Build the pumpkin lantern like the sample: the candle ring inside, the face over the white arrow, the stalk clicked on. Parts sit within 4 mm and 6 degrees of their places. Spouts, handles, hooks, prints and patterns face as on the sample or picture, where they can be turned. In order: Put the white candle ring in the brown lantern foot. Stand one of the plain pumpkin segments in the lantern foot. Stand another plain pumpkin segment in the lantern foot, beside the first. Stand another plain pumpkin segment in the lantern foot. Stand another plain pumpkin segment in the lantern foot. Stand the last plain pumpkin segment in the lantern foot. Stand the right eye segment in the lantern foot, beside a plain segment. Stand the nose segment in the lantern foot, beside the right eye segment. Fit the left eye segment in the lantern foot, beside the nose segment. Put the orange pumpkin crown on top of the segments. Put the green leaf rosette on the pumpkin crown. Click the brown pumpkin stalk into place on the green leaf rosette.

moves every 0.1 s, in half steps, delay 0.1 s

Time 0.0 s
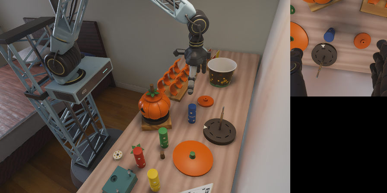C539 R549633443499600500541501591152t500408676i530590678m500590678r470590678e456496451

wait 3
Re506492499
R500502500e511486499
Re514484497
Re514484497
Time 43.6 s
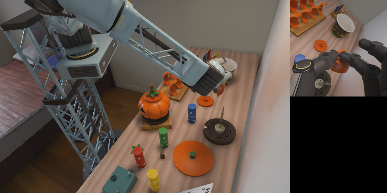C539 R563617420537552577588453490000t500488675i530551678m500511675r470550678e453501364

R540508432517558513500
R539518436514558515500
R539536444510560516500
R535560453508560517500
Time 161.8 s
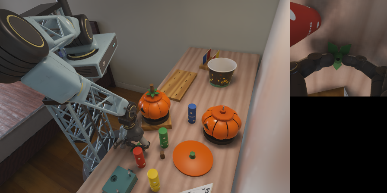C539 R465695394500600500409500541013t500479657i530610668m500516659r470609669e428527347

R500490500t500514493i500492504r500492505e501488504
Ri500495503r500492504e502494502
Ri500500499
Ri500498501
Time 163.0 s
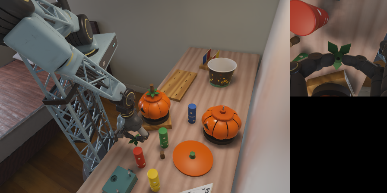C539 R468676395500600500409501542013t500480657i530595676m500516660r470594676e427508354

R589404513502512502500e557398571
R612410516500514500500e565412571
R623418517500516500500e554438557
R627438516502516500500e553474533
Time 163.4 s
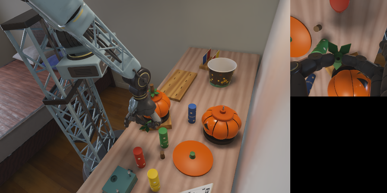C539 R488656397500600499413500550013t500480657i530595676m500516660r470594676e436488367

R629464516502516500500e560506513
R629486516502518500500e570528501
R629496516502518500500e576536499
R627500516500516498500e578540501
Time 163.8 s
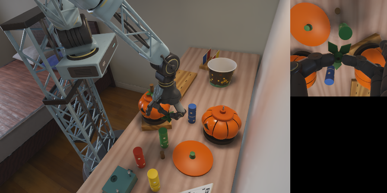C539 R515649401499600501421499561013t500480657i530595676m500516660r470594676e448487372

R627500516500516498500e577540505
R627500516500518498500e578542509
R627500516500518500500
R625500517500516500500
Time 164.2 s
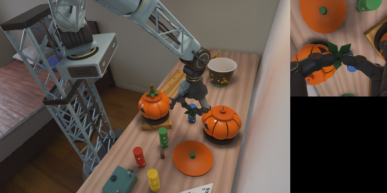C539 R542649404499600501429499570013t500480657i530595676m500516660r470594676e465496372

R625498517500516498500e576544520
R617498517500516498500e568542519
R604500514500514498500e563538523
R574500510500510498500e545526519
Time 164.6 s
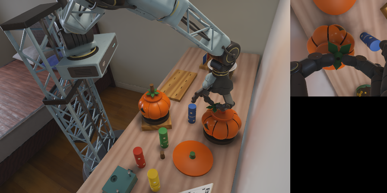C539 R567649408498600501438498578013t500480657i530595676m500516660r470594676e482506376

R538500506
R515498501
hold
R502500500500502498500
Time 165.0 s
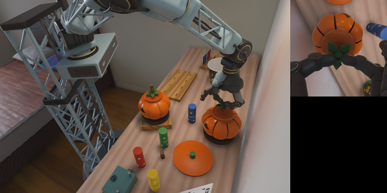C539 R575649409499600501440498580013t500480657i530595676m500516660r470594676e488510379

hold
hold
hold
R500506502
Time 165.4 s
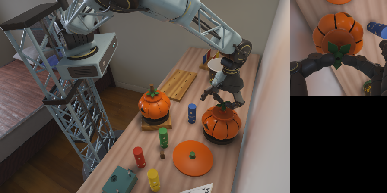C539 R576649409500600501441499581013t500480657i530595676m500516660r470594676e488509379

R501510504
R501510504
R501508504
R500510502
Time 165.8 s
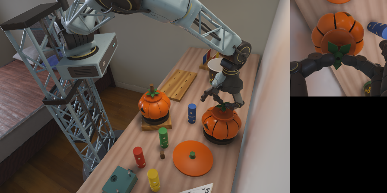C539 R576651409500600501441499581013t500480657i530595676m500516660r470594676e489510379

R500512500
hold
hold
hold
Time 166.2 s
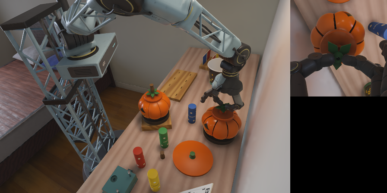C539 R576653409500600501441499581013t500480657i530595676m500516660r470594676e490512379

hold
R500508500500498502500
R500518500
R500520502500500502500
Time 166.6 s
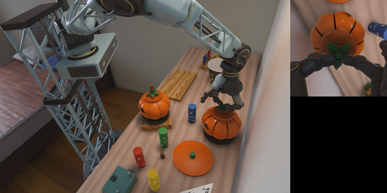C539 R576654409499600501440498580013t500480657i530595676m500516660r470594676e490512379

R500516500500500502500
R498512500
R500510500
R500504500
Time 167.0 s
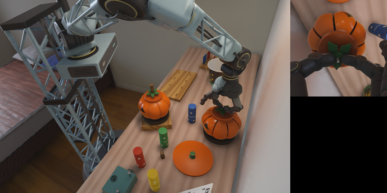C539 R576658410498600502440497580013t500480657i530595676m500516660r470594676e492515379

hold
hold
Rt500509495m500483490
Rt500503498m500494497
Rt500499500m500500501
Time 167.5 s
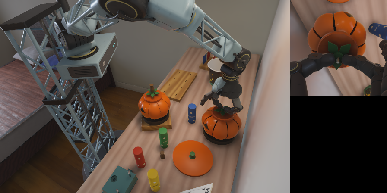C539 R576658410498600502440497580013t500480657i530595676m500516660r470594676e492515379

Rm500501500
Rt500499500
Rm500501499
Rt500497500m500502500
Rm500502500
hold
